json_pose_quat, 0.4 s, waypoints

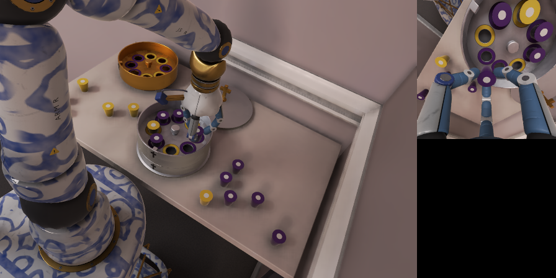R 382 -78 129, 1 0 -100, 97 22 1, 28, tips 0 -22 146, 20 11 146, -19 11 146. Base. Camera -44 -277 664, 60 23 -77, 51 -85 14
{"arm": {"position": [0.382, -0.078, 0.129], "rotation": [0.004, 0.623, 0.782, 0.001], "gripper": 0.028, "thumb": [0.000, -0.022, 0.146], "index": [0.020, 0.011, 0.146], "middle": [-0.019, 0.011, 0.146]}, "base": [0.000, 0.000, 0.000]}

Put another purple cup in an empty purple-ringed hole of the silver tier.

{"arm": {"position": [0.371, -0.065, 0.102], "rotation": [0.004, 0.595, 0.804, 0.001], "gripper": 0.013, "thumb": [0.000, -0.018, 0.144], "index": [0.013, 0.008, 0.143], "middle": [-0.013, 0.008, 0.143]}}
